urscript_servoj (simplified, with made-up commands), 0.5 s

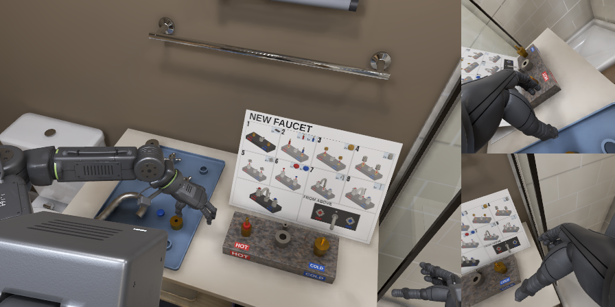R joints 10 76 -1 123 80 -54 76, 487 -276 262, 16 74 -65, 92 -35 -18, 81, tips 13 -10 103, 18 89 104, 3 90 105, -11 90 102, -24 88 86. L joints 72 72 -85 118 96 -47 -28, 436 207 122, 1 -1 -100, -39 92 -1, 67, tips 13 1 104, 19 -79 105, 5 -79 105, -8 -34 56, -18 -33 50. Torso joints 760. Base. Camera 69 -142 885, 58 38 -72, 56 -83 1
right: servoj([0.1749, 1.3298, -0.0114, 2.1417, 1.3885, -0.9498, 1.3251])
right: rq_move(0)
right: set_thumb([0.013, -0.010, 0.103])
right: set_index([0.018, 0.089, 0.104])
right: set_middle([0.003, 0.090, 0.105])
right: set_ring([-0.011, 0.090, 0.102])
right: set_little([-0.024, 0.088, 0.086])
left: servoj([1.2571, 1.2522, -1.4844, 2.0595, 1.6689, -0.8239, -0.4916])
left: rq_move(41)
left: set_thumb([0.013, 0.001, 0.104])
left: set_index([0.019, -0.079, 0.105])
left: set_middle([0.005, -0.079, 0.105])
left: set_ring([-0.008, -0.034, 0.056])
left: set_little([-0.018, -0.033, 0.050])
set_torso([0.760])
set_base([0.000, 0.000, 0.0000])

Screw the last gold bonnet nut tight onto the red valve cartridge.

right: servoj([0.1762, 1.3294, -0.0130, 2.1410, 1.3872, -0.9502, 1.3248])
left: servoj([1.0960, 1.3180, -1.4950, 1.8369, 1.8511, -0.7274, -0.8687])
left: rq_move(39)
left: set_ring([-0.008, -0.033, 0.056])
left: set_little([-0.017, -0.033, 0.050])
set_base([0.000, 0.000, -0.0003])
